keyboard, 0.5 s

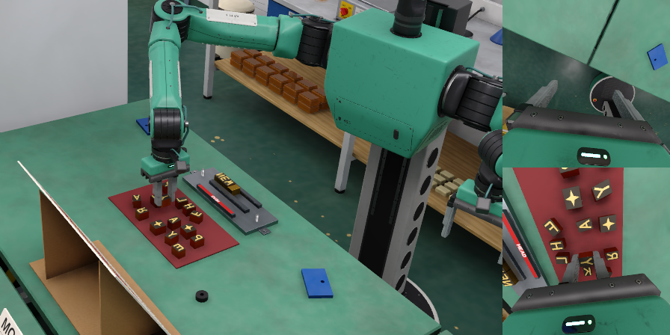R -123 1001 1463, 1 100 0, -79 0 -61, 27. L 521 822 1125, 0 100 0, -78 0 62, 110. Base. Camera 1055, 5 52 85, 100 -9 0

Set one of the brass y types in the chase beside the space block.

R> d109 r17 w50 x27
